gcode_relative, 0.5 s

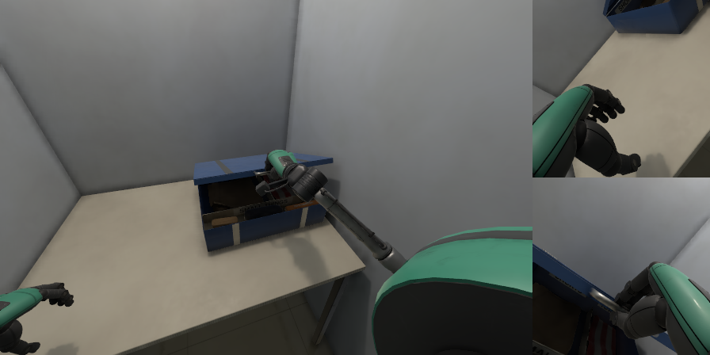R 558 -357 299, 63 -14 -76, 75 -15 64, 0, tips 15 37 124, 20 49 125, 4 49 123, -12 51 121, -28 50 109. L 493 228 134, 11 -7 -99, -82 56 -13, 62, tips 15 -8 124, 21 -85 126, 4 -86 125, -13 -86 122, -28 -88 109. Base. Head -32 30. Camera 104 -48 631, 70 -46 -54, -53 -85 3

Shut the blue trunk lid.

T1 G91 G1 X-4.9 Y1.1 Z-12.4 A0.0 B0.0 C0.0 S0.4
T2 G91 G1 X0.0 Y0.0 Z0.0 A0.0 B0.0 C0.0 S62.6
